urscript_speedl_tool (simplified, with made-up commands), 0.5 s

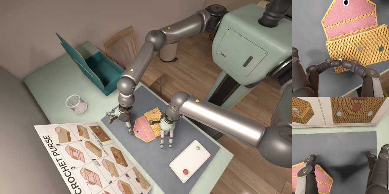R -189 746 263, -29 94 -18, -72 -9 69, 126, tips 0 -75 145, 23 102 130, 0 74 147, -23 102 130. L 49 748 233, -18 98 -1, -8 0 100, 0, tips 0 11 127, 23 -102 129, 0 -5 128, -23 -102 129. Base. Camera 801, -5 86 51, 100 6 0

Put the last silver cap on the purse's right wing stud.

right: speedl(in_tool([0.000, -0.001, -0.002, 0.00, 0.00, 0.00]), a=5)
right: rq_move(0)
right: set_thumb([0.000, 0.000, 0.000])
right: set_index([0.000, 0.000, 0.000])
right: set_middle([0.000, 0.000, 0.000])
right: set_ring([0.000, 0.000, 0.000])
left: speedl(in_tool([0.001, 0.000, -0.014, -0.01, 0.00, 0.00]), a=5)
left: rq_move(255)
left: set_thumb([0.000, -0.021, -0.014])
left: set_index([0.000, 0.020, 0.016])
left: set_middle([0.000, 0.031, -0.022])
left: set_ring([0.000, 0.020, 0.016])
set_base([0.000, 0.000, 0.000])
